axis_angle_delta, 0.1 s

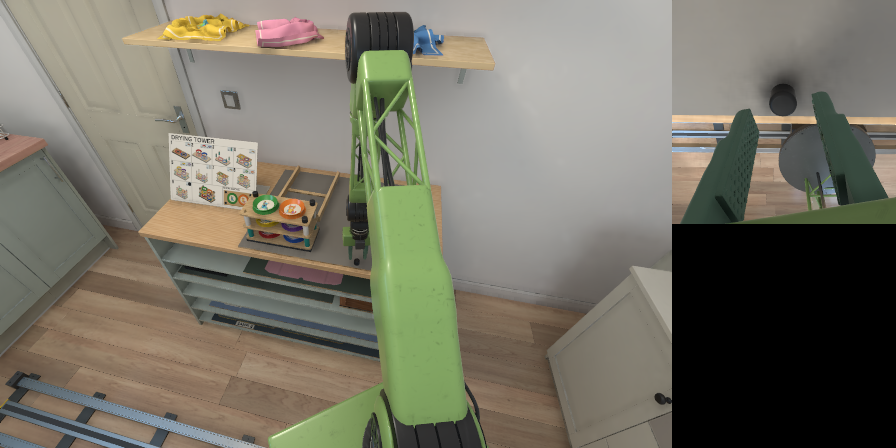R 657 -199 43, 0 0 -100, -36 -93 0, 42. Base. Camera 16 162 921, 66 -28 -69, -39 -92 0

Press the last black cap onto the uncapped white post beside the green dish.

position: -0.1 0.0 0.1; rotation: 0.52 -0.85 0.04 0.1
base: 0.0 0.0 0.0
